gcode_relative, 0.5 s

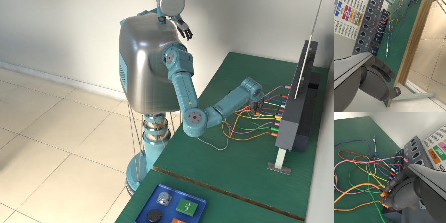R 385 -402 191, 6 -3 -100, 82 57 3, 8, tips 15 33 124, 21 56 125, 4 56 126. L 370 440 203, 31 14 -94, -40 92 0, 24, tips 15 -27 124, 21 -66 125, 4 -66 125. Base. Camera -344 -1375 1114, 23 75 -62, 95 -32 -4

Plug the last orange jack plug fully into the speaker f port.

T1 G91 G1 X54.8 Y45.3 Z-4.0 A-0.1 B0.1 C6.1 S0.0
T2 G91 G1 X0.0 Y0.0 Z0.0 A0.0 B0.0 C0.0 S24.4
